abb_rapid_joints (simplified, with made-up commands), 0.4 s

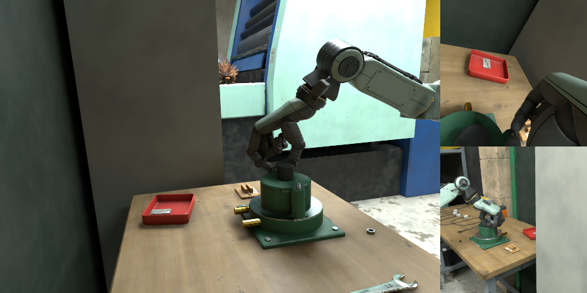R joints -9 19 94 -24 -84 47, 693 33 913, 7 7 -100, 77 -64 0, 3, tips 22 40 128, 24 69 131, 8 54 76, -14 52 68. Torso joints 693. Camera 896 643 1110, -14 -97 -21, -99 15 -5
MoveAbsJ [-9.2,19.4,94.1,-23.9,-84.2,46.9], v10, fine, tool0;
g_MoveTo 2.6;
Set_thumb [22.2,39.9,128.1];
Set_index [24.3,69.0,131.3];
Set_middle [8.3,54.2,76.0];
Set_ring [-14.2,51.7,67.9];
Set_torso [692.7];

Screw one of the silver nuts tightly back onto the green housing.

MoveAbsJ [-0.7,18.0,96.5,0.0,-76.9,9.8], v300, fine, tool0;
g_MoveTo 10.2;
Set_thumb [22.2,35.3,128.0];
Set_index [23.3,73.9,130.4];
Set_middle [8.3,53.8,76.2];
Set_ring [-14.2,51.8,68.0];
